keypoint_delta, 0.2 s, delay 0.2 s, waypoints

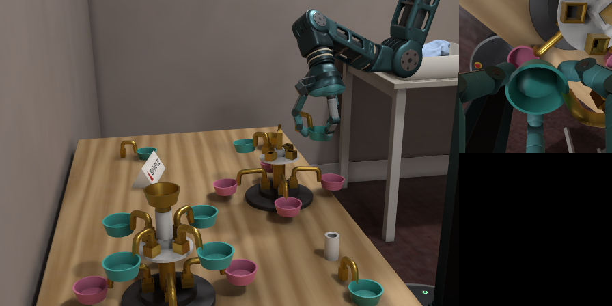R 204 429 1331, -1 100 1, -35 -1 94, 47, tips 0 -30 152, 29 17 152, -28 16 152. Base. Camera 598, -1 34 94, 100 2 0

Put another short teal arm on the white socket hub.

R483504436514497509506503475t500514495i481489492m520489492 B500500500
